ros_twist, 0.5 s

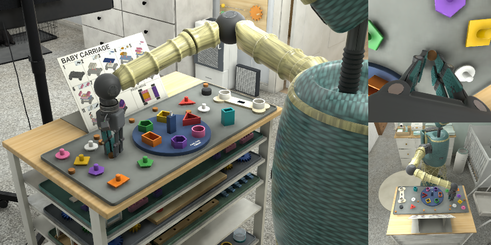R 784 -105 31, 0 1 -100, 100 3 0, 21. Base. Camera -17 1060 871, 37 -80 -47, -91 -41 -2

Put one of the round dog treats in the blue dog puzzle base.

twist: {linear: {x: -0.040, y: -0.049, z: 0.112}, angular: {x: 0.00, y: 0.00, z: 0.00}}
gripper: {position: 0.018}
cmd_vel: {linear: {x: 0.000, y: 0.000}, angular: {z: 0.000}}
